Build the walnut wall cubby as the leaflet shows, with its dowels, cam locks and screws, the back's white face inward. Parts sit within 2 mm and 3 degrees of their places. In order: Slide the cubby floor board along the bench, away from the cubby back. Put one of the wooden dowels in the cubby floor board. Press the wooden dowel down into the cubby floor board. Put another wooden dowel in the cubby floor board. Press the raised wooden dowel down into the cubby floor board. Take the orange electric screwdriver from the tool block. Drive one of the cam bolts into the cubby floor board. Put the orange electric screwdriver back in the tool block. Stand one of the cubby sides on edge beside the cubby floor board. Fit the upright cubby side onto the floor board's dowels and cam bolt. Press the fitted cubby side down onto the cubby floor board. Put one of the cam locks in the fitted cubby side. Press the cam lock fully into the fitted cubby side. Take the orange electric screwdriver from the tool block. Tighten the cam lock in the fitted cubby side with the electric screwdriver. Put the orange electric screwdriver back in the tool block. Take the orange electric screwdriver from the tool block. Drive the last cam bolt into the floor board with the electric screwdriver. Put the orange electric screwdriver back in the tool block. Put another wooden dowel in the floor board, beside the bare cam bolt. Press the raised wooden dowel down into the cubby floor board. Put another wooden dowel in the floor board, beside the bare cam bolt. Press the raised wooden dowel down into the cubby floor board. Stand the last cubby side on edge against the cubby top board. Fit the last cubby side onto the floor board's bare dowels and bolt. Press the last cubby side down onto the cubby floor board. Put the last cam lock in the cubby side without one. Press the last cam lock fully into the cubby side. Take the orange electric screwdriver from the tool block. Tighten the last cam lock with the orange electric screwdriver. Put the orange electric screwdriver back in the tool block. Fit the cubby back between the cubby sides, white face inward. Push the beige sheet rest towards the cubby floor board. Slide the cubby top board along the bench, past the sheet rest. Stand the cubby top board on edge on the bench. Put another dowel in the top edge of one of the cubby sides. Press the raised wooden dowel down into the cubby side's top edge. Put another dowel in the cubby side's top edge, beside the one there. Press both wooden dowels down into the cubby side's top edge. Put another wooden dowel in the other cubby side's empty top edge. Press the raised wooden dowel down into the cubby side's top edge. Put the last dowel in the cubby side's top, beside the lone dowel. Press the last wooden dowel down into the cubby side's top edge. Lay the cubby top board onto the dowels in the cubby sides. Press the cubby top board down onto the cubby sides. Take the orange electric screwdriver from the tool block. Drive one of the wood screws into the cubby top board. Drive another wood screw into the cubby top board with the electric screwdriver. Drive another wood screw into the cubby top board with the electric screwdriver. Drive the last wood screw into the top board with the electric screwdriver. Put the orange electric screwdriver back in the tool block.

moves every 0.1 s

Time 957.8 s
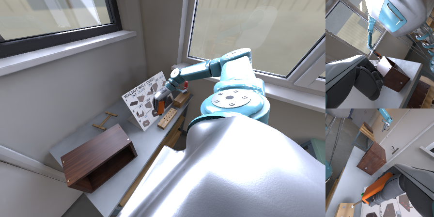C546 R494622371486599493413485453038t512512628i523566629m503564635e566544349 L374597238512593535425532441000t521456581i517452624m506457574e396554160 E443546

hold
hold
R500499500500501500500
hold
hold
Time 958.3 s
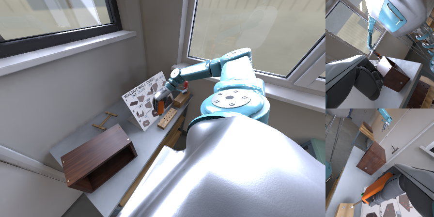C546 R494622371486599493413485454038t512512628i523566629m503564635e567544349 L374597238512593535425532442000t521456581i517452624m506457574e396554160 E443546

hold
R499502500501500499500
R498506501
R498507500501500499500
R499506500
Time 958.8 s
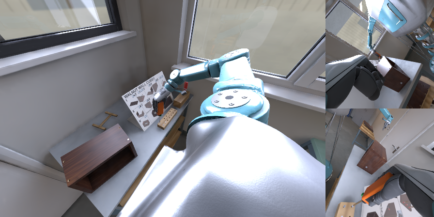C546 R493624372487599494412486454038t512512628i523566629m503564635e565544349 L374597238512593535425532441000t521456581i517452624m506457574e396554160 E443546

R500505500
R500506500
R500507500
hold
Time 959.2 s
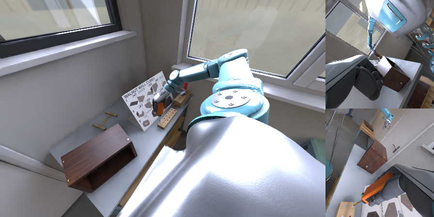C546 R493625372487599495412486454038t512512628i523565629m503564635e565545350 L374597238512593535425532442000t521456581i517452624m506457574e396554160 E443546

hold
R501504500
R501501500
R501498500
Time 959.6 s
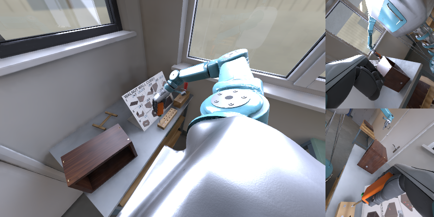C546 R493625372488599495412487454038t512512628i523566629m503564635e565545350 L374597238512593535425532442000t521456581i517452624m506457574e396554160 E443546

R501496500
R500494500
R500491500
R500489500
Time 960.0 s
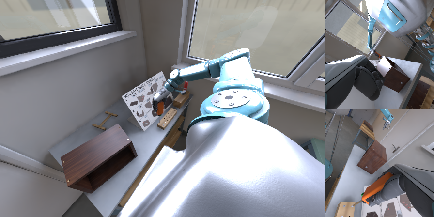C546 R493623372487599495412486454038t512512628i523566629m503564635e566544349 L374597238512593535425532442000t521456581i517452624m506457574e396554160 E443546

R500487500
R500486500
R500485500
R500484500
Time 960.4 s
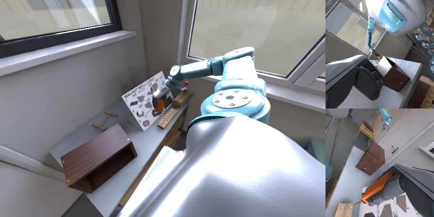C546 R493618372487599495412486454038t512512628i523566629m503564635e568542348 L374597238512593535425532441000t521456581i517452624m506457574e396554160 E443546

R500484500
R500485500
R500491500
R500496500
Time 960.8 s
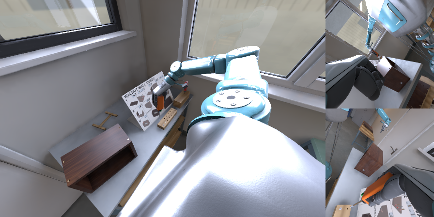C546 R493612372487599495412486454038t512512628i523566629m503564635e569541347 L374597238512593535425532442000t521456581i517452624m506457574e396554160 E443546

hold
hold
R500499500
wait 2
R494493496
R487485491500499500500
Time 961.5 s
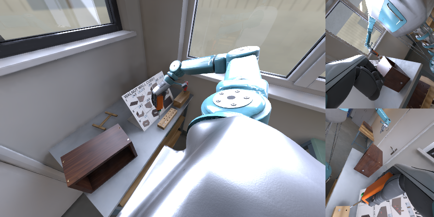C546 R491611370487599495413486454038t512512628i523566629m503564635e569541347 L374597238512593535425532441000t521456581i517452624m506457574e396554160 E443546

R479476486
R473469482500498500500
R469465479
R468464478500498500500
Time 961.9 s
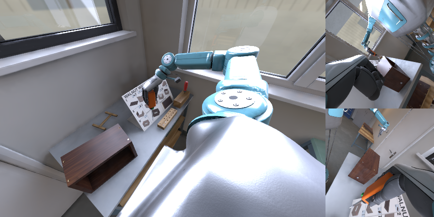C546 R480598363488599494414487452038t512512628i523565629m503564635e568541348 L374597238512593535425532442000t521456581i517452624m506457574e396554160 E443546

R467464478
R467464478500499500500
R467464478499498500500e479498510
R467463478e477495510
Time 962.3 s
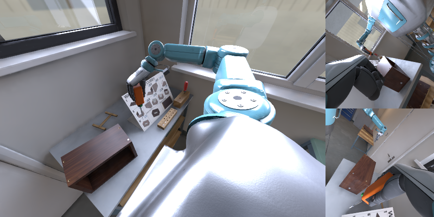C546 R466584354488599494415487449038t512512628i523565629m503564635e560542352 L373598238512593535425532442000t521456581i517452624m506457574e396555160 E443546

R467465477500499501500e473493511
R466468476500498501500
R462475475500498500500
R459484474500498500500
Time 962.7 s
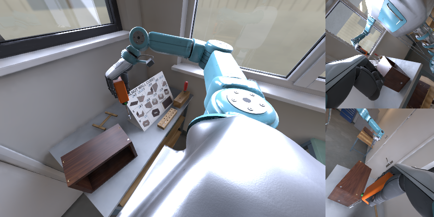C546 R451572343488599493416487447038t512512628i523566629m503564635e548539356 L374597238512593535425532441000t521456581i517452624m506457574e396554160 E443546

R461495474
R467502478500499501500
R478511485
R489515492500499500500
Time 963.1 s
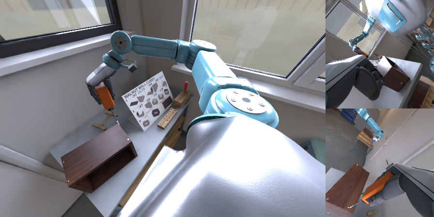C546 R439574335488599493417487446038t512512628i523566629m503564635e534539358 L374597238512593535425532441000t521456581i517452624m506457574e396554160 E443546

R497514498
R500509500
R500504500
hold
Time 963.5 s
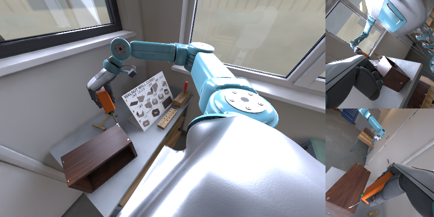C546 R438578335488599493417487446038t512512628i523565629m503564635e533540357 L374597238512593535425532442000t521456581i517452624m506457574e396554160 E443546

R500499500
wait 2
R500500500
R500502501
R500503501
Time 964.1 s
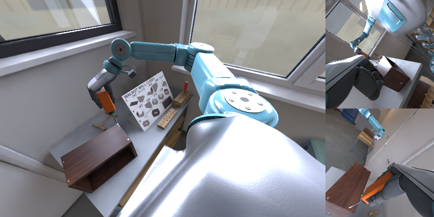C546 R438578335488599493417486446038t512512628i523565629m503564635e533541358 L374597238512593535425532442000t521456581i517452624m506457574e396554160 E443546

R500503500
R501503500
R501503499
hold
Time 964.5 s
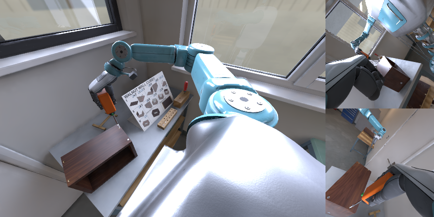C546 R438580335488599493417486446038t512512628i523565629m503564635e533541357 L374597238512593535425532442000t521456581i517452624m506457574e396554160 E443546

hold
hold
hold
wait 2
R500501500
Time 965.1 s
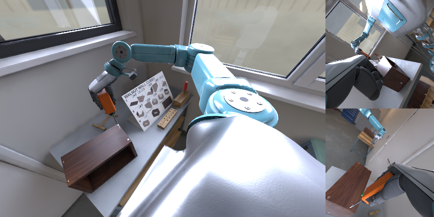C546 R438580335488599493417486446038t512512628i523565629m503564635e533541357 L374597238512593535425532442000t521456581i517452624m506457574e396554160 E443546

R500504500
R500506500
R500506500
R500505500
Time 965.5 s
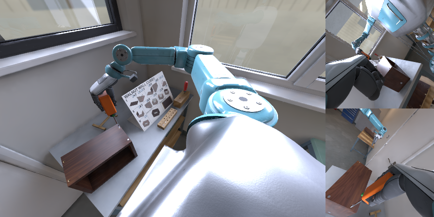C546 R438583335488599493417486446038t512512628i523565629m503564635e533542357 L374597238512593535425532441000t521456581i517452624m506457574e396554160 E443546

R500504500
R500502500
hold
hold
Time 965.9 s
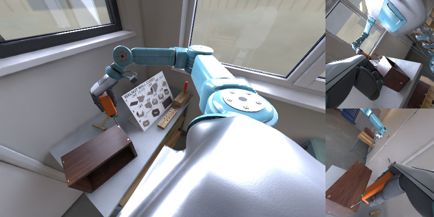C546 R438583335488599493417486446038t512512628i523566629m503564635e533543358 L374597238512593535425532442000t521456581i517452624m506457574e396554160 E443546

hold
hold
hold
R500503501
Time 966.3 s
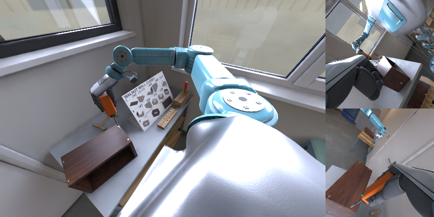C546 R438583335488599493417486446038t512512628i523566629m503564635e533543358 L374597238512593535425532442000t521456581i517452624m506457574e396554160 E443546

R500505501
R500507500
R500509500
R500511501
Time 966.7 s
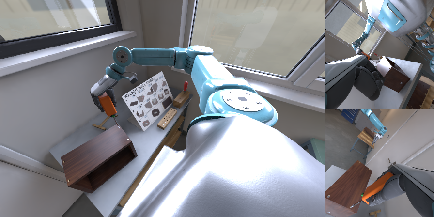C546 R438584335488599493417486446038t512512628i523565629m503564635e533543358 L373597238512593535425532442000t521456581i517452624m506457574e396554160 E443546

R500513501
R500514501
hold
hold
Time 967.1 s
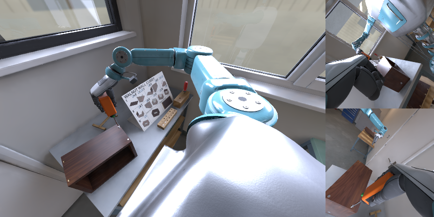C546 R438584335488599494417487445038t512512628i523565629m503564635e533543358 L373597238512593535425532442000t521456581i517452624m506457574e396554160 E443546

R500514502
hold
hold
hold
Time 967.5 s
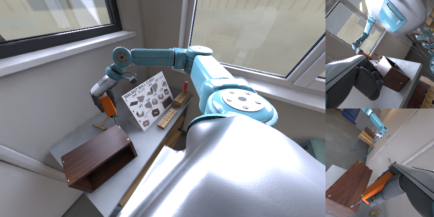C546 R438584335488599493417487445038t512512628i523565629m503564635e532543358 L373597238512593535425532442000t521456581i517452624m506457574e396554160 E443546

R501513501
R501513501
hold
R500513502
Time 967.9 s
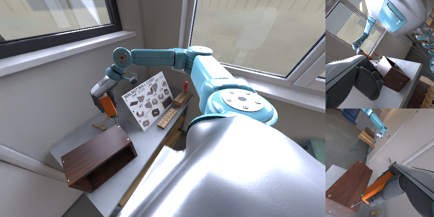C546 R438585335488599493417487445038t511512628i523565629m503564635e533543358 L373597238512593535425532442000t521456581i517452624m506457574e396554160 E443546

R500513502
hold
hold
R500513502
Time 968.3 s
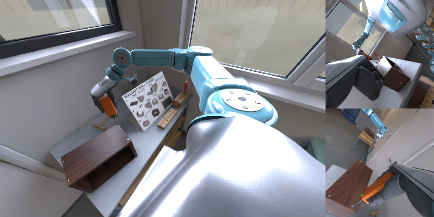C546 R438585335488599493417487445038t511512628i523565629m503564635e533543358 L373597238512593535425532442000t521456581i517452624m506457574e396554160 E443546

hold
hold
hold
R500513501
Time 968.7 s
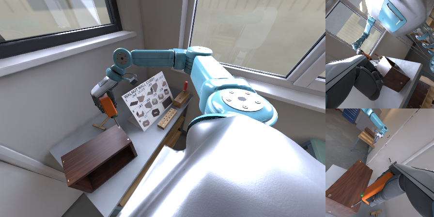C546 R438586335489599493417487445038t511512628i523565629m503564635e533544358 L373597238512593535425532442000t521456581i517452624m506457574e396554160 E443546

hold
hold
hold
R501512502
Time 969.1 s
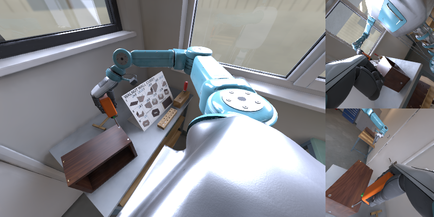C546 R438586335489599493418487445038t511512628i523565629m503564635e532544358 L373597238512593535425532442000t521456581i517452624m506457574e396554160 E443546

R501512502e503500500
hold
R500512502
R500513502
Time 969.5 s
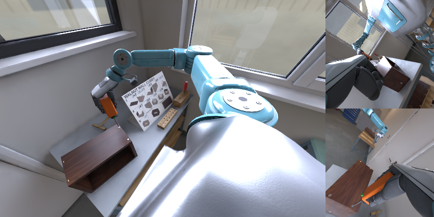C546 R438586335488599493418487445038t511512628i523565629m503564635e533543358 L374597238512593535425532442000t521456581i517452624m506457574e396554160 E443546

hold
hold
hold
R500513502
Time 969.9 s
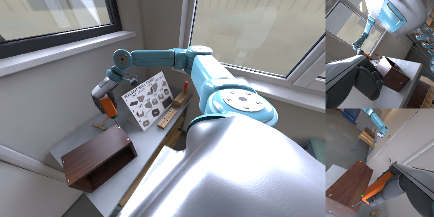C546 R438586335488599493418487445038t511512628i523565629m503564635e533543358 L373597238512593535425532442000t521456581i517452624m506457574e396554160 E443546

hold
hold
hold
R500513502
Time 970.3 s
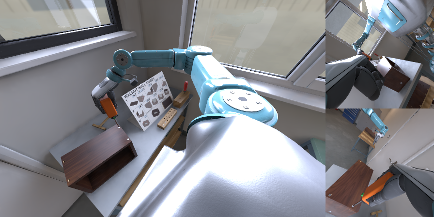C546 R438587335489599493418487445038t511512628i523565629m503564635e533543358 L373597238512593535425532442000t521456581i517452624m506457574e396554160 E443546

hold
hold
R501513502
hold
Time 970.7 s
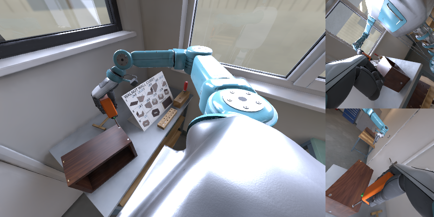C546 R438587335489599493418487445038t511512628i523565629m503564635e533543358 L373597238512593535425532442000t521456581i517452624m506457574e396554160 E443546

R500513502
R500513502
hold
hold
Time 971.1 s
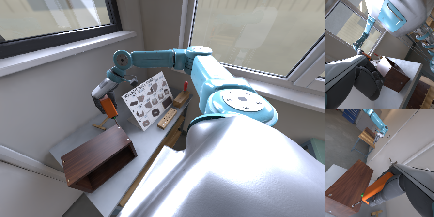C546 R438587335489599493418487445038t511512628i523565629m503564635e532543358 L373597238512593535425532442000t521456581i517452624m506457574e396554160 E443546

R500514502
hold
hold
hold
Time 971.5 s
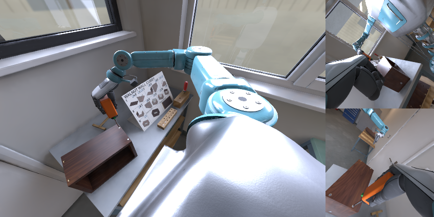C546 R438587335489599493418487445038t511512628i523565629m503564635e532543358 L373597238512593535425532442000t521456581i517452624m506457574e396554160 E443546

hold
R501513502
hold
hold
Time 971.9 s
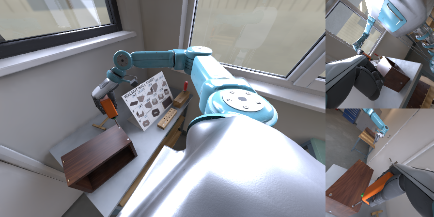C546 R438587335489599493418487445038t511512628i523565629m503564635e533543358 L373597238512593535425532442000t521456581i517452624m506457574e396554160 E443546

hold
hold
hold
hold
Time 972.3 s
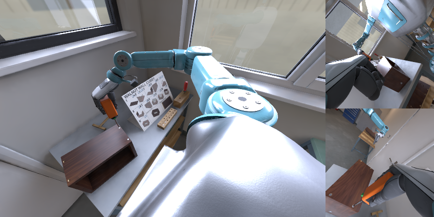C546 R438588335488599493418487445038t511512628i523565629m503564635e533543358 L373597238512593535425532442000t521456581i517452624m506457574e396554160 E443546

hold
hold
hold
hold
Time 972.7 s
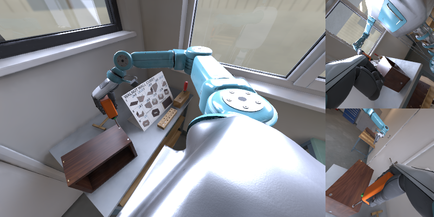C546 R438588335488599493418487445038t510512628i523565629m503565635e533544358 L373597238512593535425532442000t521456581i517452624m506457574e396554160 E443546

hold
R500513502
R500514502
hold
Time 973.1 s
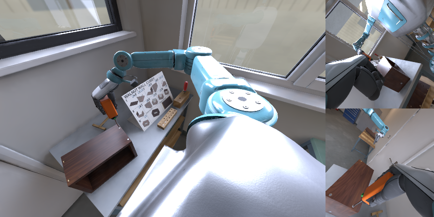C546 R438588335488599493418486444038t510512627i523565629m504565635e532544358 L373597238512593535425532442000t521456581i517452624m506457574e396554160 E443546

hold
R500515503
hold
hold
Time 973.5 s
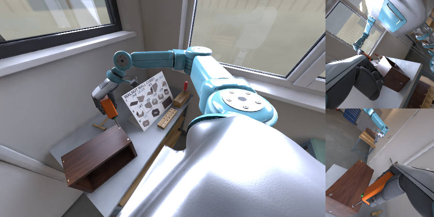C546 R438588335489599493418487444038t510512627i523565629m504565635e532544358 L373597238512593535425532442000t521456581i517452624m506457574e396554160 E443546

hold
R501509502
R501503501500501500500
R500497500
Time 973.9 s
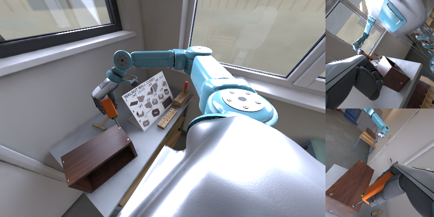C546 R438587335489599493418487444038t511512628i523565629m503565635e533543357 L374597238512593535425532442000t521456581i517452624m506457574e396554160 E443546

R501489500500500501500
R507480503500501501500
R514476507
R527486514500503501500
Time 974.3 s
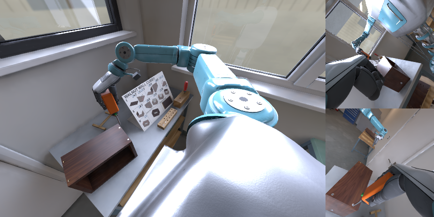C546 R442580337488599493418486445038t512512628i523565629m503564635e536542357 L374597238512593535425532442000t521456581i517452624m506457574e396554160 E443546

R539498521499504501500
R544511523
R543520522500502500500
R541525521500502500500
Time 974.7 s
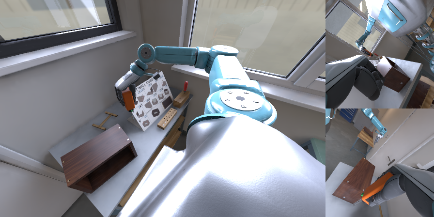C546 R460586346487599493416485449038t512512628i523565629m503564635e553542354 L374597238512593535425532442000t521456581i517452624m506457574e396554160 E443546

R540527521
R540528522500502499500
R540528521
R540527521500501499500
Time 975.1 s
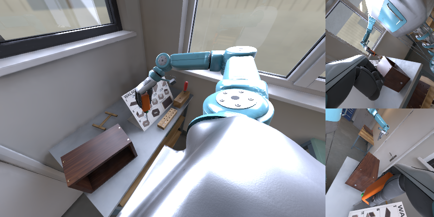C546 R477598355487599493414485451038t512512628i523565629m503564635e566541349 L374597238512593535425532442000t521456581i517452624m506457574e396554160 E443546

R539527521500501500500
R539528521500502500500
R539528520501502499500
R535527518
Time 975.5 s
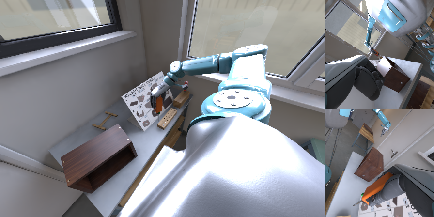C546 R493610364487599494413485453038t512512628i523565629m503564635e573539345 L374597238512593535425532442000t521456581i517452624m506457574e396554160 E443546

R528526514500501499500
R517525509
R508523504
R503516501
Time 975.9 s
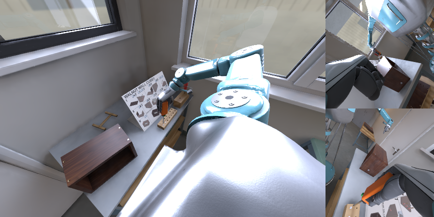C546 R500620367487599493413485453038t512512628i523565629m503564635e572540346 L374597238512593535425532441000t521456581i517452624m506457574e396554160 E443546

R501509500
R500504500
hold
hold
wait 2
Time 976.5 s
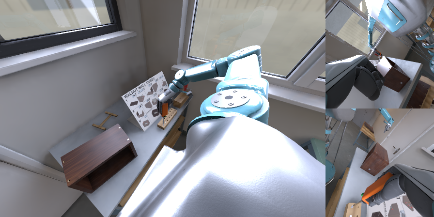C546 R500622367487599493413486453038t512512628i523565629m503564635e571541346 L374597238512593535425532441000t521456581i517452624m506457574e396554160 E443546

R499502500501500501500
R499506500
R500507499
R500506500
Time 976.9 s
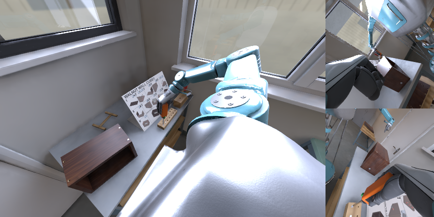C546 R500624367486599494413485453038t512512628i523565629m503564635e571542347 L374597238512593535425532442000t521456581i517452624m506457574e396554160 E443546

R500505500
R500507500
R500507500
hold
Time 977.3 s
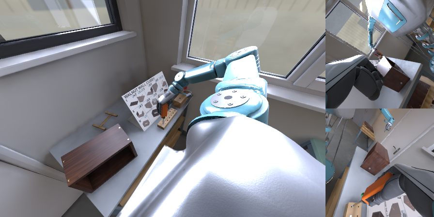C546 R499625368487599495413486453038t512512628i523565629m503564635e570542347 L374597238512593535425532442000t521456581i517452624m506457574e396554160 E443546

hold
hold
R501502500
R501499500
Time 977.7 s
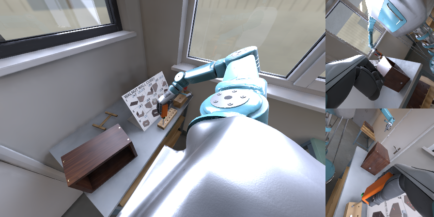C546 R499625368487599494413486453038t512512628i523565629m503564635e570542347 L374597238512593535425532442000t521456581i517452624m506457574e396554160 E443546

R500497500
R500495500
R500491500
R500488500
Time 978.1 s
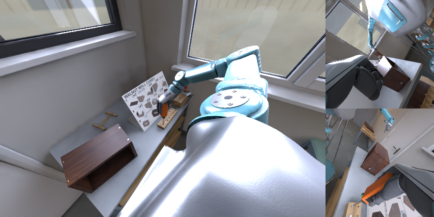C546 R500623367487599494413485453038t512512628i523565629m503564635e571541346 L374597238512593535425532442000t521456581i517452624m506457574e396554160 E443546

R500486500
R500486500
R500485500
R500484500
